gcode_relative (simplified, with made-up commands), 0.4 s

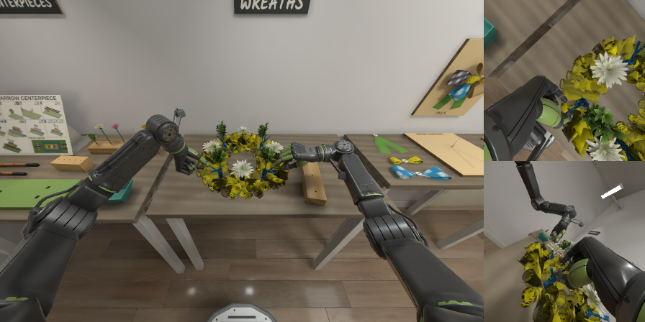R 563 -148 117, 12 71 -70, -15 71 69, 10, tips 15 29 124, 15 65 126, 6 43 74, -10 40 66, -22 39 60. L 564 147 118, 12 -72 -69, -28 -69 67, 11, tips 15 -28 124, 15 -65 125, 7 -44 74, -10 -40 66, -22 -39 59. Base. Camera 108 0 543, 75 0 -66, 0 -100 0

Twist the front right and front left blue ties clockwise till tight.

T1 G91 G1 X0.4 Y1.4 Z-0.2
T2 G91 G1 X0.0 Y0.0 Z0.0 A0.0 B0.0 C0.0 S11.1
